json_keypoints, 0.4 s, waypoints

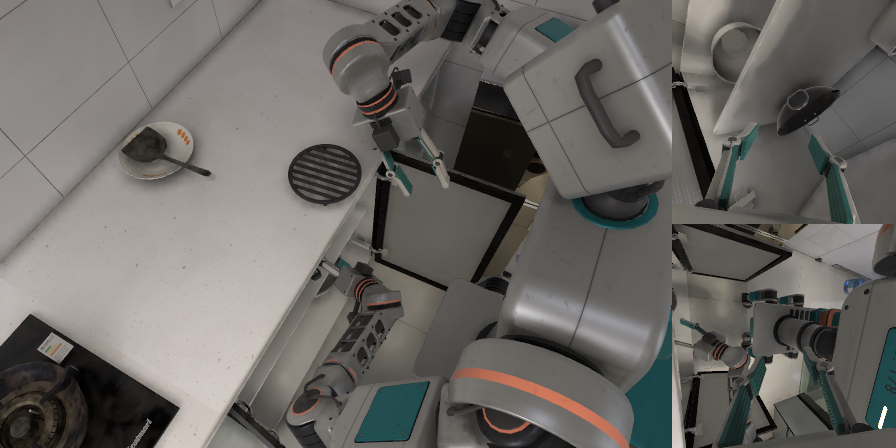R 356 -46 642, -52 -3 -85, -81 -29 51, 60. L 555 -20 179, 77 -38 -51, 63 41 65, 81. Camera 241 464 1333, 26 -44 -86, -88 -47 -3
{"right": {"points": [418.6, -42.1, 743.9, 388.5, -34.1, 621.3, 323.5, -57.1, 661.8]}, "left": {"points": [462.8, 25.3, 239.9, 587.4, 0.5, 211.6, 523.5, -41.2, 145.9]}}

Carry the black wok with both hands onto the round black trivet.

{"right": {"points": [431.9, -32.3, 730.6, 387.8, -11.0, 614.0, 326.0, -28.0, 661.6]}, "left": {"points": [474.5, -4.3, 190.7, 604.0, -15.3, 197.1, 569.1, -21.3, 103.0]}}
